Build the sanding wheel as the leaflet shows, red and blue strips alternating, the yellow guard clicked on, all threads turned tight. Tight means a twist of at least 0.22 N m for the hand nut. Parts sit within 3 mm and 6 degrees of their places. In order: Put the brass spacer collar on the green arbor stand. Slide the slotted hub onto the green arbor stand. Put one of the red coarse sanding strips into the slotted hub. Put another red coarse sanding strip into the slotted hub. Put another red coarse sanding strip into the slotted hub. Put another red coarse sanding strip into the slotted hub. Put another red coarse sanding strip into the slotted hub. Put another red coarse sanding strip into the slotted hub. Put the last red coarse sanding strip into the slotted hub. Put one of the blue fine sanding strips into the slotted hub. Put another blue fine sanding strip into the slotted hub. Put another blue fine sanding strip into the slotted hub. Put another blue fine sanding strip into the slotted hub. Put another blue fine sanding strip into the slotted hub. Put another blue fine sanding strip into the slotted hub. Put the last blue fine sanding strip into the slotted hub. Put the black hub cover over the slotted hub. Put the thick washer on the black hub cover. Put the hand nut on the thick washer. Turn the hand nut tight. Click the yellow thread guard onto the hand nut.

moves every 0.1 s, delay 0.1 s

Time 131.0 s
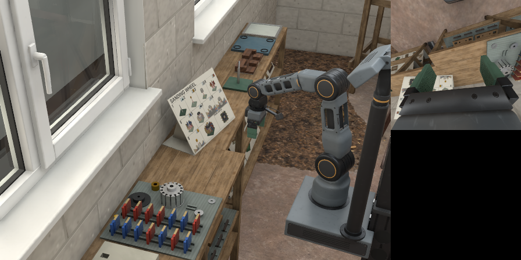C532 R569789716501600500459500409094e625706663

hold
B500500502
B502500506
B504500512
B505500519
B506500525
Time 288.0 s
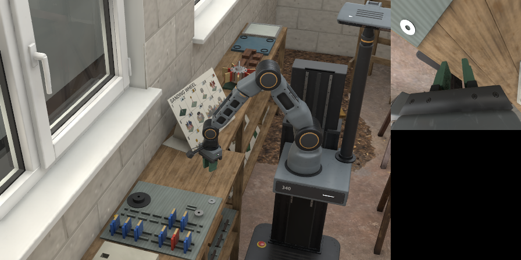C532 R521834711500600500436500577027e575719707

hold
hold
hold
hold
hold
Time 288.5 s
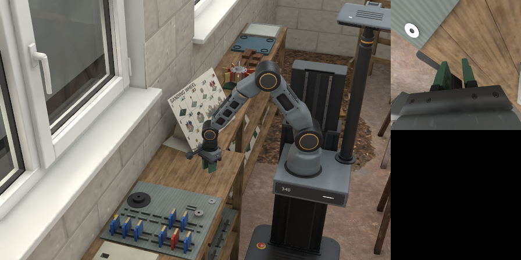C532 R520834710500600500436500577027e574719706

R496500488500498500500
R490500474500495500500
R484500457500493500500
R480500446500491500500
R477501438500489500500
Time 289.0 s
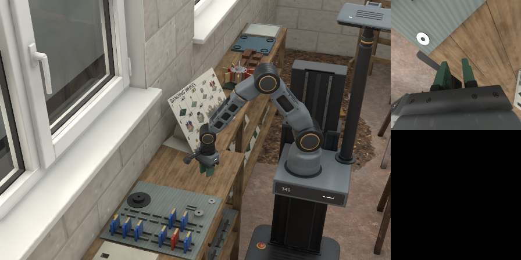C532 R516834700500600500432500573027e572720701

R476501436500489500500
R476501436499489500500
R476500435499489500500
R476501435500488500500
R476501434500488500500
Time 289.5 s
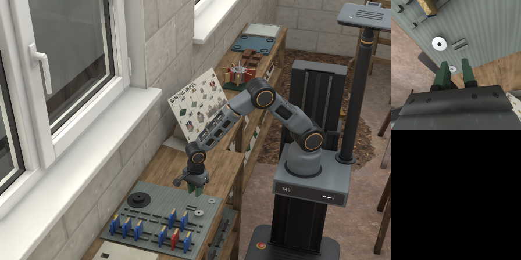C532 R504834667501600501419500558027e565729685

R476502435499489500500
R476503435499489500500
R478506439499489500500
R480507444499490501500
R484507457500493501500
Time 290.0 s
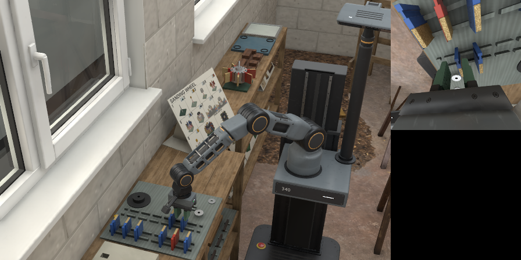C532 R491836632501600501408501540027e557748668

R489506472500495500500
R494504486
hold
R499500500499500501500
hold
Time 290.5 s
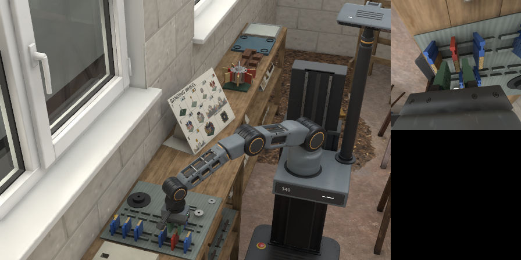C532 R486838619501600501405501532027e555764661

hold
R500506500
R500512500500500500473
R499515500500501500500
R499513500
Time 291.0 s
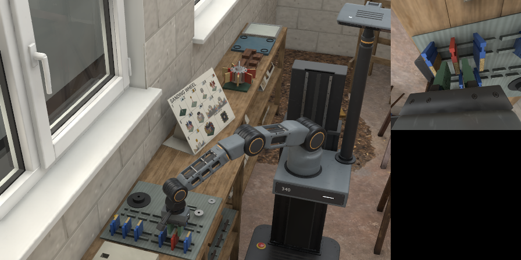C532 R486841619500600500405500532027e554765661

R499507501
R500503501
hold
hold
hold
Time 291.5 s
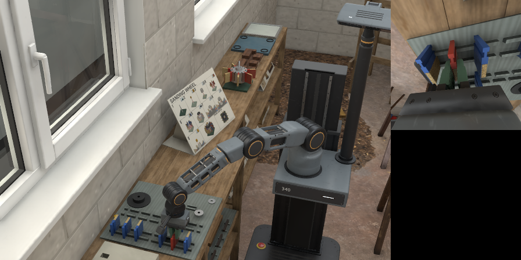C532 R486845619500600500406500533010e554767661

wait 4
R501501499
hold
hold
R500501500
R500499500
R500489501
R501476504
R502462513499500500500
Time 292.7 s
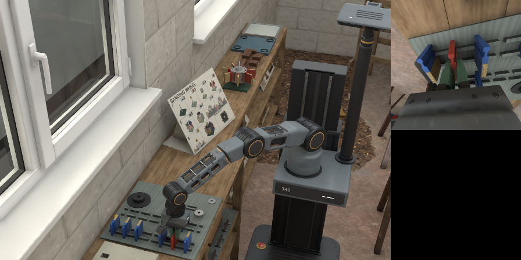C532 R486843619500600500406500533010e554765661

R505457524499501500500
R509461537
R513471547500502500500
R515483555501502499500
R517491561501502499500
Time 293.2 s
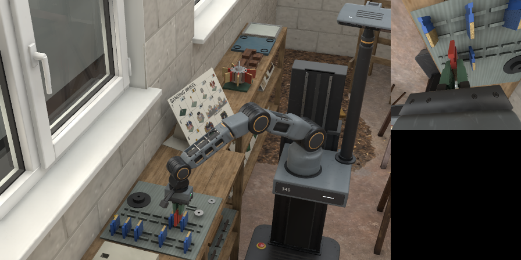C532 R490824634500600499406500535010e560742671

R519498563
R519502564501502500500
R519505564501502500500
R519506564501502500500
R519507565501502500500
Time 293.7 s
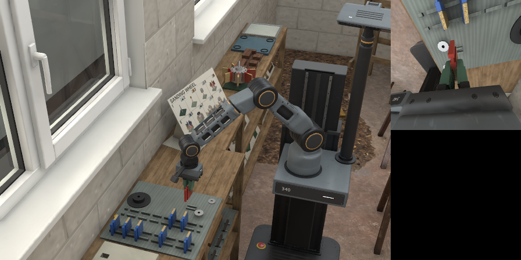C532 R500823667500600499407500538010e567726687

R519507564501502499500
R519508564501502499500
R519508563501502500500
R518508560501502500500
R516508555
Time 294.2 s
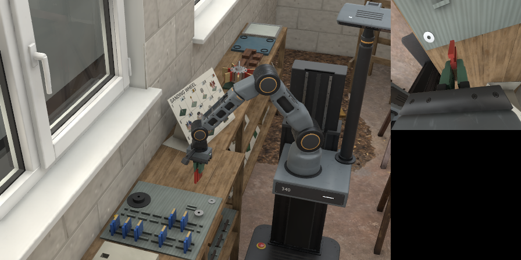C532 R510827701500600500409500541010e573720701

R513506543501501500500
R509503529
R504502514
R500501505
hold
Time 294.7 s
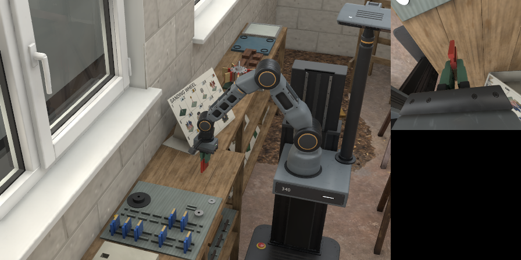C532 R516829720500600500410500543010e574719710

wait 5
R499499500
hold
R500500500
hold
B499500500
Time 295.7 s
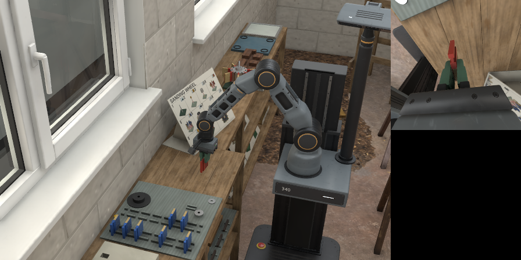C532 R516829721500600500410500543010e574719710

B494500500
B486500500
B478500500
B471500500
B465500499
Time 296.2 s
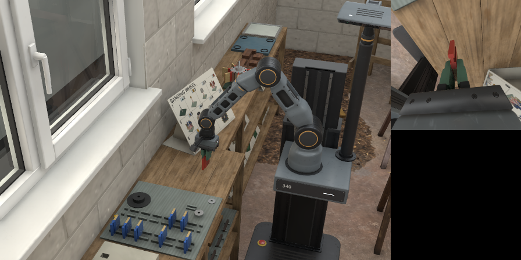C532 R518829727500600500410500543010e576719715

B459500499
B452500499
B446500499
B441500499
B438500499
